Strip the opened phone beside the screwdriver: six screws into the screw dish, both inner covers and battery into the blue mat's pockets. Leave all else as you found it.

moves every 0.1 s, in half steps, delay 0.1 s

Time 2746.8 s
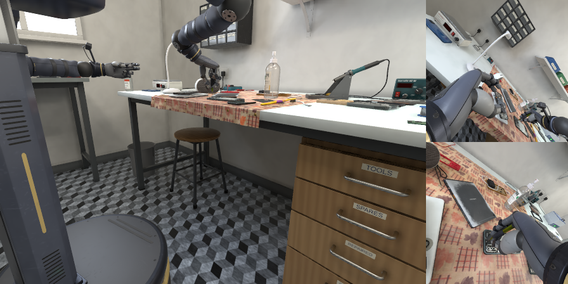C517 R497508497513599508591485539002t515538623i524557626m505553624r490542556l478541551e513450419 L403486529597500475475500403035t515478624i524428625m506428625r490460566l478461559e312483448

R502514497497470501500t501514495m500498499
R502516497499470502500
R503516495499470502500m501499500
R503514495497468501500t501513496
R502516497497468501500e518484476
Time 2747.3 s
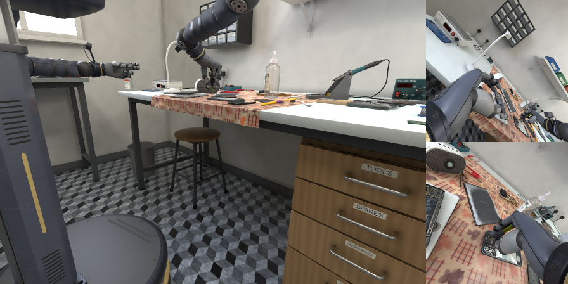C517 R497508497511599511576484563002t515538623i524557626m506553624r490543556l478542551e518446412 L403486529597500475475500403035t515478624i524428625m506428625r490460566l478461559e312483448

R502516497499470502500t500512496i498489496e517482478
R503514495499470502500t500511496i498490496m500499500
R505516496497470501500t500509497i498491496m500501500
R504516498497470501500t500507498i498492497m500501500
R504516498499470502500t501507498
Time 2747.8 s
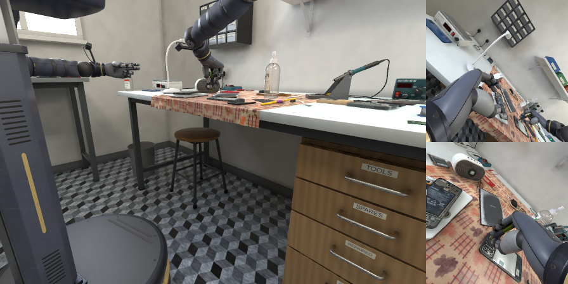C517 R497508497508599514555484582002t514538624i525557626m506554624r490543556l478542551e523441405 L403486529597500475475500403035t515478624i524428625m506428625r490460566l478461559e312483448

R505516496499470502500t502509497i497491497m500499500
R505516496497470501500t502510497
R505516496497472501500
R504516498498474499500
R504516498498476499500t501509497
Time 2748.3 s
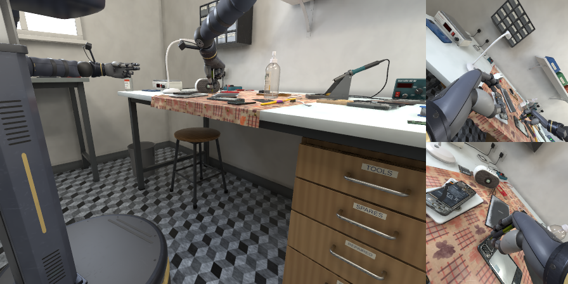C517 R498508497504599515531484594003t514538624i524557626m506554624r490543556l478542551e526437400 L403486529597500475475500403035t515478624i524428625m506428625r490460566l478461559e312483448

R504516498497480501500
R505514496499484502500t501508498i498491497m500501501e504486498
R504514498499486502500m500502501
R504516498497488501500t500507498
R504516498497492501500t500506498i498492497
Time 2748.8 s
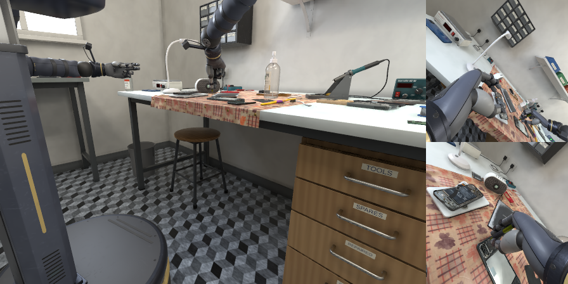C517 R498508497501599516514484598003t515538624i524557626m506553624r490543556l478542551e527433399 L403486529597500475475500403035t515478624i524428625m506428625r490460566l478461559e312483448

Rt499505498i499493497
Rt499504499i499493498m501502501r500500501l500500501
hold
Rt500509497i498490497m500498499
Rt500508497i498491497m500498499l501500500
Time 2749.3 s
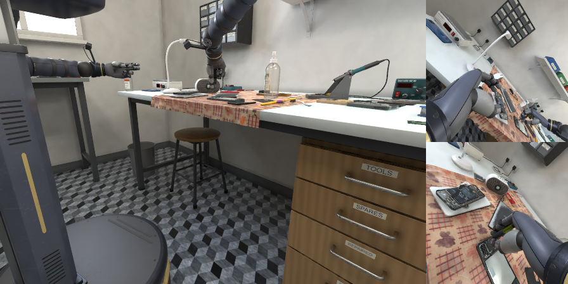C517 R498508497500599516512484598004t515537624i524557626m506556625r490542557l478542552e527432399 L403486529597500475475500403035t515478624i524428625m506428625r490460566l478461559e312483448

Rt500506498i498493497m500499499r500501499l501500499
Rt499504499l501500500
Rt499506498r500500501
Rt500503499i499496499r500500501
Rt500501500i501500500
Rt500499500i500501500m500502500r500500499
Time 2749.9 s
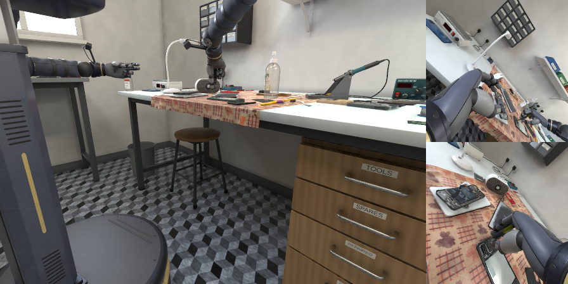C517 R498508497500599516512484598004t515537624i524557626m506555625r490543558l479542552e527432399 L403486529597500475475500403035t515478624i524428625m506428625r490460566l478461559e312483448

Rt500497500i500502500m500503500
Rt500496500i499503500m500505500
Rt500492500i500509499m500509500r500499502l500499501
Rt500494500i499507499r500498503
Ri500504499r500498507l501498503
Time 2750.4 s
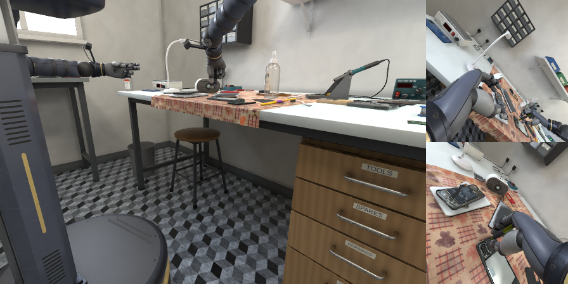C517 R498508497500599516512484598014t515532624i524562626m506561625r490542557l479541552e527432399 L403486529597500475475500403035t515478624i524428625m506428625r490460566l478461559e312483448

Rr500499505l501497503
Ri500499500r500500504l500499505
R504514498r500500502l500500504
R503512499r500500502
R501512498498510499500
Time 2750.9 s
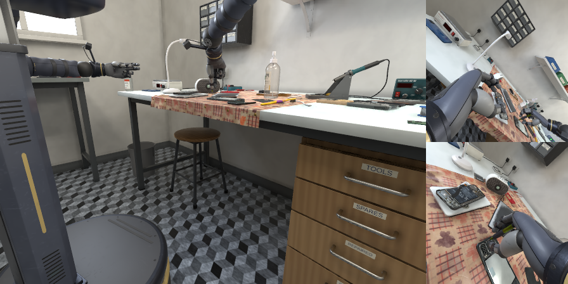C517 R498508497500599516512484598022t515528624i524566625m506566625r490540564l479539558e527432399 L403486529597500475475500403035t515478624i524428625m506428625r490460566l478461559e312483448

R498510499498526499500r500500501l500500501
R497510498498546499500
R496510500497564501500e481544530
R497510501499572502500e473542549
R497510501500576500500
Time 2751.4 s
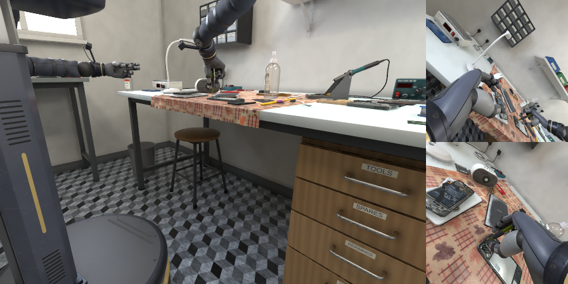C517 R498508497505599514543485589022t515528624i524566625m506566625r490540566l478539559e525438402 L403486529597500475475500403035t515478624i524428625m506428625r490460566l478461559e312483448

R497510501498576499500
R496510502498576499500
R498510503498578499500e447538571
R498510503498576499500e444532569
R500510504497568501500e446528558
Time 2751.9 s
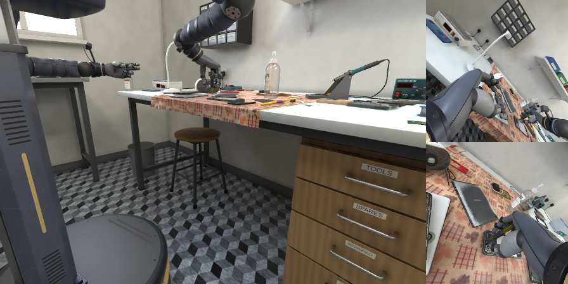C517 R497508497513599508591485539022t515528624i524566625m506566625r490540566l478539560e514449418 L403486529597500475475500403035t515478624i524428625m506428625r490460566l478461559e312483448

R499510502497556501500e455522545
R500510500498536499500
R500510500498516499500
hold
hold
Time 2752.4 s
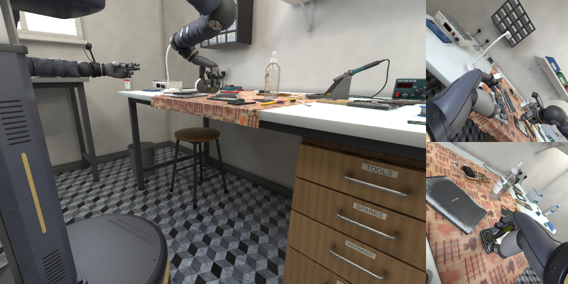C517 R497508498515599501599485499022t515528624i524566625m506566625r490540566l478539560e504454429 L403486529597500475475500403035t515478624i524428625m506428625r490460566l478461559e312483448

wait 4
R501510498t500504500i500496500m500497500
Rm500496500
Rt500504500i500496500
Rt500504500i500495500m500496500
Rt500504500m500496500
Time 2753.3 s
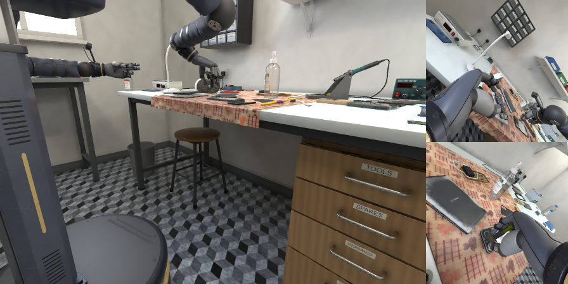C517 R497508498516599501599484498015t515532624i524562625m506562625r490540566l478539560e504454429 L403486529597500475475500403035t515478624i524428625m506428625r490460566l478461559e312483448

Rt500504500i500495500m500496500
Rt500504500i499500500m500496500
Rt500502499i499498499m500500499
Rt501509497i499495498m500497498r500500498l501500498
Rt501515494i498491497m499494497r500500497
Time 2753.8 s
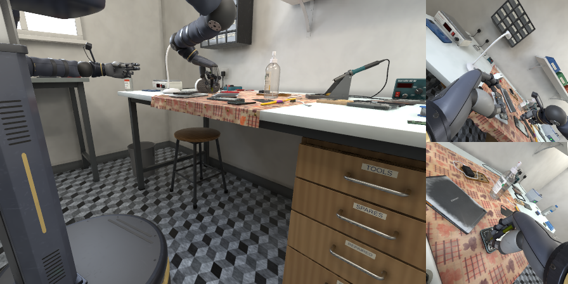C517 R497508498516599501599484498007t515536624i524559626m506558625r490540566l478539560e504454429 L403486529597500475475500403035t515478624i524428625m506428625r490460566l478461559e312483448

Rt501515494i498491497l501500497
R504512498t501515495i498490497m500494498r500500497l501500497
R504514498t501515494r500500497
R503514495499496502500r500500497l500500498
R502514497499492502500r500500497l500500498
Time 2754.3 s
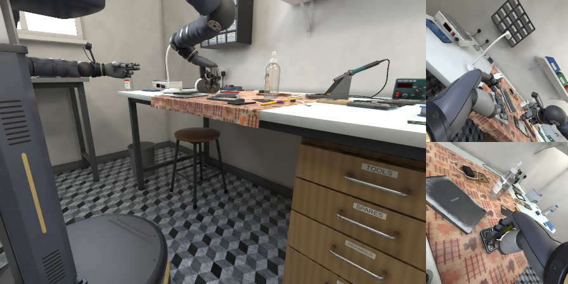C517 R497508498516599501599484498003t515538623i524557625m506556624r490540562l479539556e504454429 L403486529597500475475500403035t515478624i524428625m506428625r490460566l478461559e312483448

R502514497499490502500
R502514497499486502500r500501497l500501498
R503514495497482501500
R503514495497480501500
R502514497499476502500i498490496r499501499l500501499
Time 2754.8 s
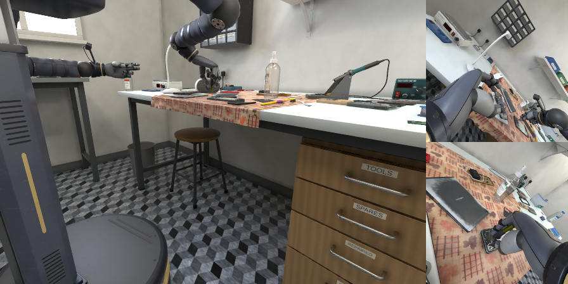C517 R497508497515599503598485510003t516538623i524557626m506555624r490541558l479540553e507453426 L403486529597500475475500403035t515478624i524428625m506428625r490460566l478461559e312483448

R503514495499474502500
R503514495498472499500
R502514497498470499500r500501499l500501499e522486476
R504514498497470501500
R505514496499470502500
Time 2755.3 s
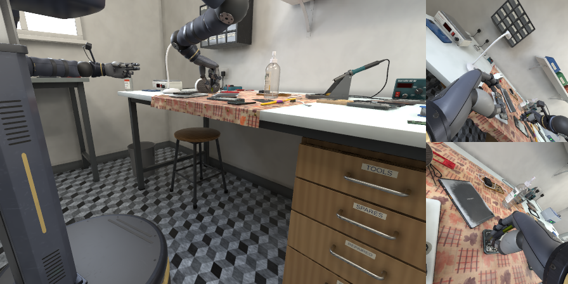C517 R497508497514599507593484534003t516538623i524557625m506555624r490542557l478541552e512450420 L403486529597500475475500403035t515478624i524428625m506428625r490460566l478461559e312483448

R503514495499468502500
R503514495497468501500
R505514496497470501500
R505514496497470501500
R503514495497470501500e518484476
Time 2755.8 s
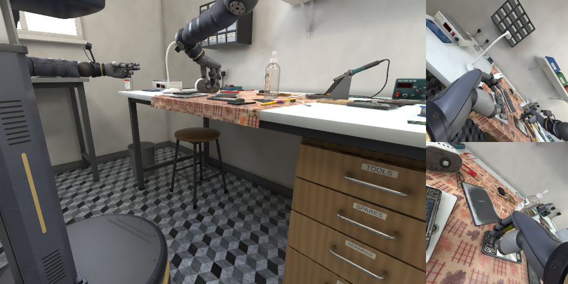C517 R497508497512599510579484559003t516538623i524557625m506555624r490542556l478542551e518447413 L403486529597500475475500403035t515478624i524428625m506428625r490460566l478461559e312483448

R503514495499470502500e516484475
R505514496499470502500e515486474
R505514496498470499500e513486475
R505514496498470499500
R505514496499470502500
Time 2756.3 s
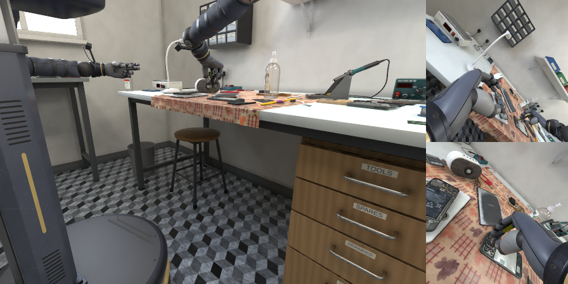C517 R497508497509599513559484579003t516538623i524557625m506555624r490542556l478542551e522442406 L403486529597500475475500403035t515478624i524428625m506428625r490460566l478461559e312483448

R504514498499470502500
R504514498497470501500
R507514497497472501500
R507514497497474501500
R504514498498476499500
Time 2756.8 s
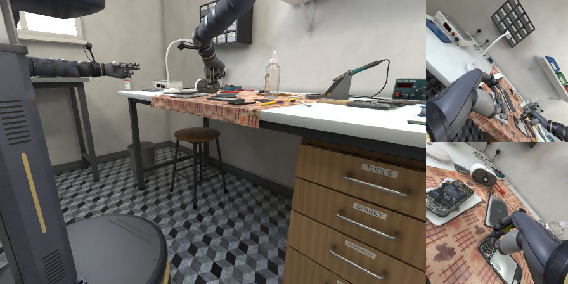C517 R498508497504599515535484592003t515538623i524557625m506556624r490542556l478542551e525437400 L403486529597500475475500403035t515478624i524428625m506428625r490460566l478461559e312483448

R504514498500478500500
R507514497499480502500
R506514499497484501500
R504514498498488499500
R504514498498492499500
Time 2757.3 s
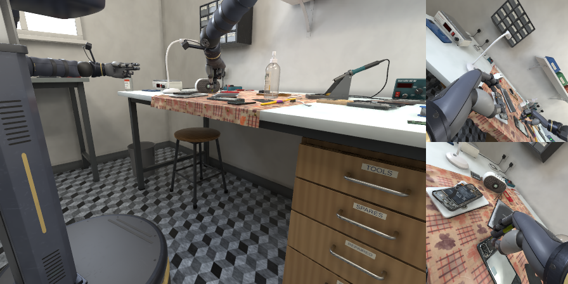C517 R498508497501599516516484597003t515538623i524557625m506555624r490542556l478542551e527434398 L403486529597500475475500403035t515478624i524428625m506428625r490460566l478461559e312483448

R504514498497496501500e501494506
Rt500514495r500501500
hold
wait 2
Rt500511496i498492497m500497499
R503514499t500504499i499497499m500499500
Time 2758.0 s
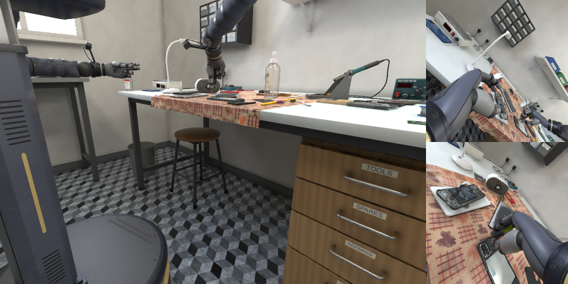C517 R498508497501599516512484598003t515538623i524557625m506555624r490543556l478542551e527432399 L403486529597500475475500403035t515478624i524428625m506428625r490460566l478461559e312483448

Rt500499500i500501500m500501500
Rt500498500i500502500m500502500
Rt500497500i500503500m500504500
Rt500496500i500504500m500505500
Rt500493501i500507500m500508501r500498503l500498504
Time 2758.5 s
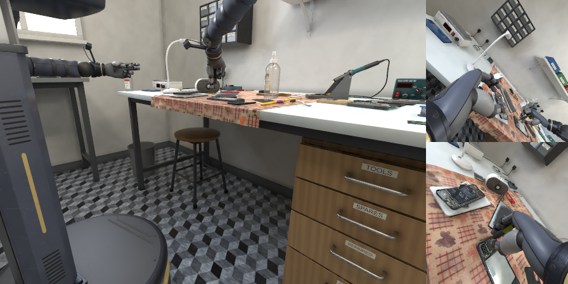C517 R498508497501599516512484598009t515535624i524560625m506558624r490543556l478542551e527432399 L403486529597500475475500403035t515478624i524428625m506428625r490460566l478461559e312483448

Ri499505500r500497504l500499503
Rr500498506l501498506
Rt500498500l501500503
Rl500500503
Rr500500502l500500502
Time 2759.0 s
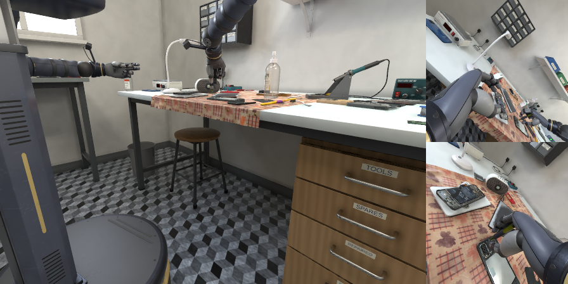C517 R498508497501599516512484598022t515529624i523566625m506565625r490540563l478540557e527432399 L403486529597500475475500403035t515478624i524428625m506428625r490460566l478461559e312483448

R503512499498502499500r500500502
R501510498498518499500r500500502
R501510498499536502500r500500502l501500501
R498510499499554502500
R496510500498568499500e476544537
R494510501498576499500e469542556
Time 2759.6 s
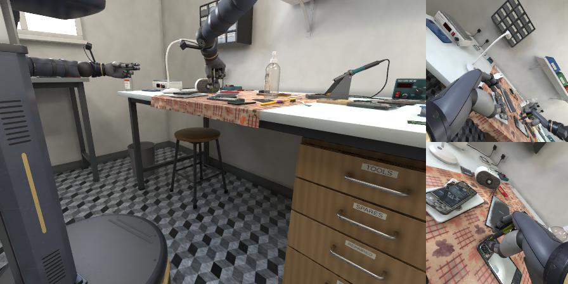C517 R498508497504599515536485592022t515528624i523566625m506565625r490540565l479540559e525438400 L403486529597500475475500403035t515478624i524428625m506428625r490460566l478461559e312483448

R496510502498578499500l500499501e462544563
R499510502498576499500e458542566
R499510502498576499500e452540567
R498510503498576499500e445538567
R498510503499574502500e443534563
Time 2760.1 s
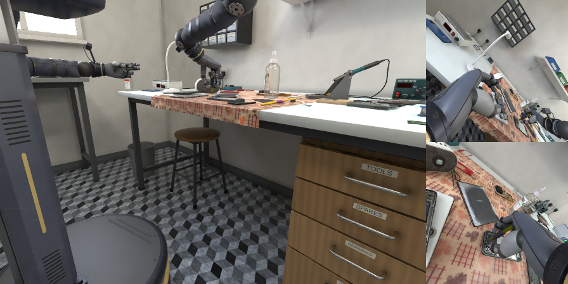C517 R497508497513599509587485546022t515528624i523566625m506565625r490540566l479539560e515448417 L403486529597500475475500403035t515478624i524428625m506428625r490460566l478461559e312483448

R498510503499562502500
R499510502498546499500
R500510500498526499500
R501510498
hold
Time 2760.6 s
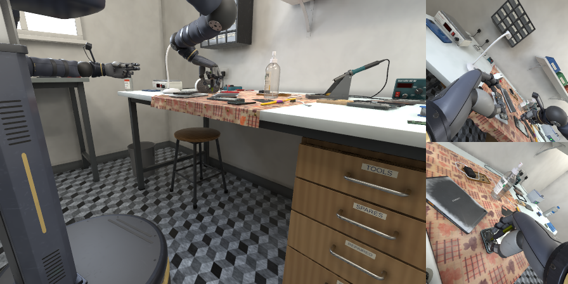C517 R497508498515599502599485499022t515528624i523566625m506565625r490540566l479539560e504454428 L403486529597500475475500403035t515478624i524428625m506428625r490460566l478461559e312483448

hold
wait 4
Rt500504500i500496500m500496500
R501510498t500505500i500495500
Ri500495500m500495500
Rt500504500i500495500m500495500
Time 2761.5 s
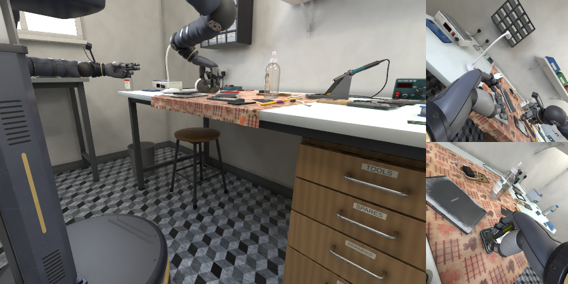C517 R497508498515599502599485499017t515531624i524563625m506563625r490540566l479539560e504454428 L403486529597500475475500403035t515478624i524428625m506428625r490460566l478461559e312483448

Rt500504500i500495500m500495500
Rt500504500i500495500m500496500
Rt500501499i500498499m500500499
Rt500506497i499496498m500498498r500500499l500501498
Rt501513495i498493497m500495497r500500497l501500497
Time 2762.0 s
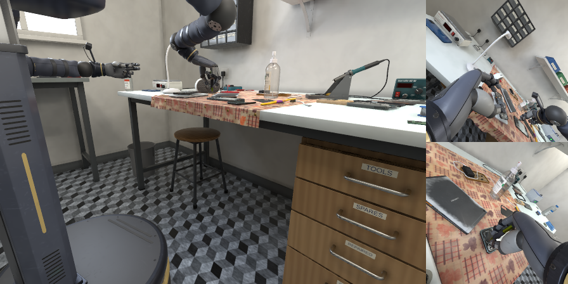C517 R497508498516599502599484499007t515536624i524558626m506558625r490540566l479539560e504454428 L403486529597500475475500403035t515478624i524428625m506428625r490460566l478461559e312483448

Rt502516494i498491497m499493497l501500497
Rr500500497l501500497
R501512498r500500497
R502514497i498491496m500495498l501500498
R502514497499498502500r500500497l500500498
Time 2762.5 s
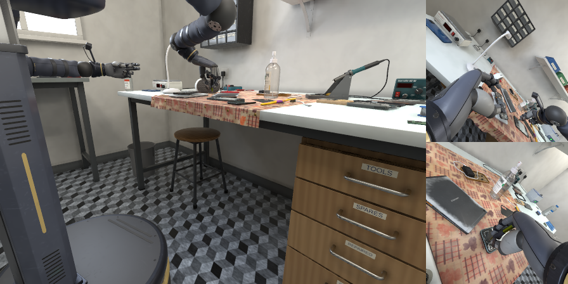C517 R497508498516599502599484499003t515538623i524557625m505555624r490540561l479539556e504454428 L403486529597500475475500403035t515478624i524428625m506428625r490460566l478461559e312483448

R502514497499492502500t501515495i498490496l500500498
R502514497497488501500
R502514497497486501500r500501498l500501498
R502514497499484502500
R503514495499480502500
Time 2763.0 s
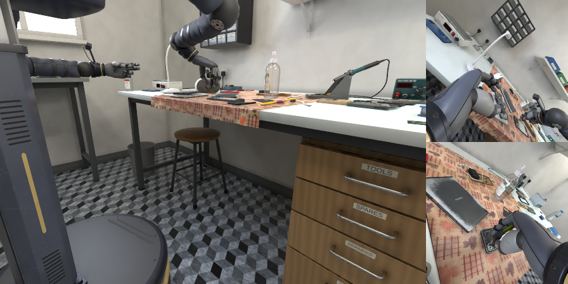C517 R497508497515599503598485508003t515538623i524558625m506555624r490540558l479540553e506454426 L403486529597500475475500403035t515478624i524428625m506428625r490460566l478461559e312483448

R503514495497476501500r499501498l500501499
R503514495497474501500
R503514495497472501500e522488476
R503514495499470502500m500497499r500502499l500501499e522486476
R503514495499470502500e522488474
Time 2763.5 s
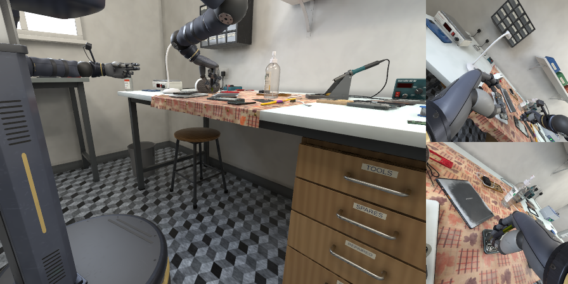C517 R497508497514599506594484531003t517538623i524558625m506554623r490541556l478541551e511451421 L403486529597500475475500403035t515478624i524428625m506428625r490460566l478461559e312483448

R503514495497470501500
R503514495497470501500
R505514496497468501500t497513495i498489496
R505514496498468499500
R503514495500470500500t497514494i498488496
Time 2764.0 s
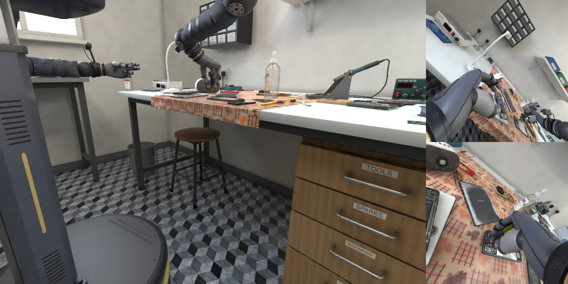C517 R497508497512599510581485557002t517539623i524558625m505554624r490543556l478542551e517447414 L403486529597500475475500403035t515478624i524428625m506428625r490460566l478461559e312483448

R505514496499470502500
R505514496497470501500e518482476
R505514496497470501500t502515494i497491497m500494497
R505514496497470501500
R503514495497470501500
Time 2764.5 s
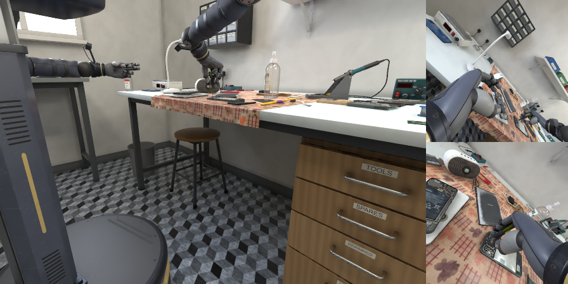C517 R497508497509599513562484577002t516539623i524557626m505555624r490543556l478542551e522443407 L403486529597500475475500403035t515478624i524428625m506428625r490460566l478461559e312483448

R505514496499470502500
R504514498499470502500
R504514498497470501500
R504514498497472501500
R504514498499472502500e508482488
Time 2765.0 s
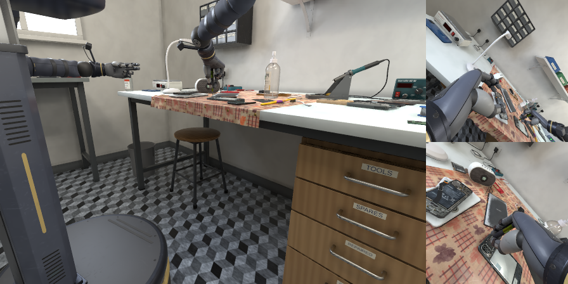C517 R498508496505599515537485591002t517539623i524558626m505554623r490543556l478542551e525439401 L403486529597500475475500403035t515478624i524428625m506428625r490460566l478461559e312483448

R504514498499476502500t499515494i498489496m500496498e507482493
R504514498498478499500
R504514498498482499500
R504514498499484502500
R504514498499488502500
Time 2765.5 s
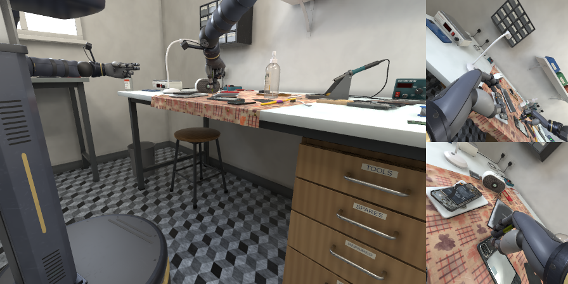C517 R498508497502599516518484597002t517539623i524557626m505554623r490543556l478542551e527434399 L403486529597500475475500403035t515478624i524428625m506428625r490460566l478461559e312483448

R504514498497490501500
hold
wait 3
Rt499511496i498492497m500497499
Rt500504499i499497499m500499500
Rt500499500i500501500m500501500
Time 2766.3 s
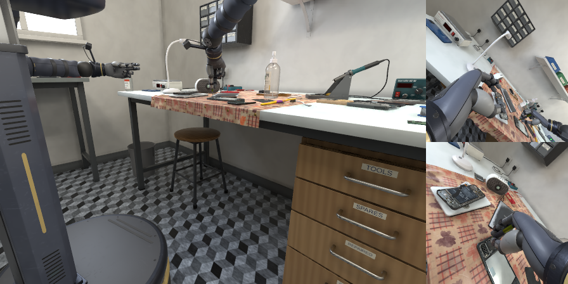C517 R498508497500599516512484598002t517539623i524557626m505554624r490543556l478542551e527432398 L403486529597500475475500403035t515478624i524428625m506428625r490460566l478461559e312483448

Rt500498500i500502500m500502500
Rt500497500i500503500m500504500
R501514498t500496500i500504500m500505500
Rt499492501i499507500m500509501r500498504l500498504
Ri500505499m501509501r500499504l500499503
